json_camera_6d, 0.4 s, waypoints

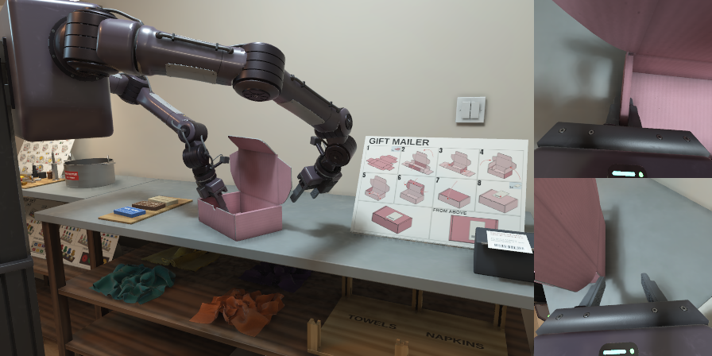R 109 51 1158, -37 59 72, 84 -12 54, 64. L -145 106 1330, 37 83 41, 57 15 -81, 9. Base. Camera 378, -2 -98 -19
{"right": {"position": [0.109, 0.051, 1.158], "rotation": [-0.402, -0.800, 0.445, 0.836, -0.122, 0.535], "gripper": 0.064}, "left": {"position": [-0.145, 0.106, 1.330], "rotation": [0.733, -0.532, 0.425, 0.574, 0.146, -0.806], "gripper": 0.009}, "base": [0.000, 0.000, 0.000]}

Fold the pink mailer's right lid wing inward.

{"right": {"position": [0.109, 0.052, 1.159], "rotation": [-0.401, -0.800, 0.446, 0.836, -0.121, 0.535], "gripper": 0.064}, "left": {"position": [-0.145, 0.115, 1.333], "rotation": [0.708, -0.570, 0.417, 0.584, 0.140, -0.800], "gripper": 0.005}, "base": [0.000, 0.000, 0.000]}
